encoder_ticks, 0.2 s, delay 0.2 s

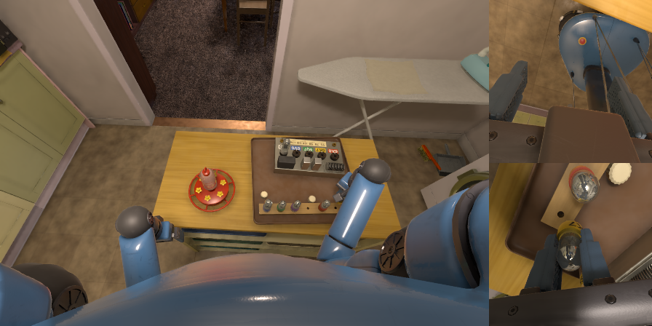R joints 35 -6 120 0 -112 19, 336 -399 102, 3 -3 -100, 81 58 1, 24. L joints 8 -28 141 0 -113 -8, 248 241 117, 0 0 -100, 0 -100 0, 94. Torso joints 786. Base. Camera 96 -7 836, 50 -5 -86, -10 -100 0
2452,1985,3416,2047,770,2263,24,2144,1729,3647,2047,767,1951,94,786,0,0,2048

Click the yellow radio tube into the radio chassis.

2354,2110,3400,2046,751,2795,0,2142,1731,3646,2047,766,1953,94,786,0,0,2048
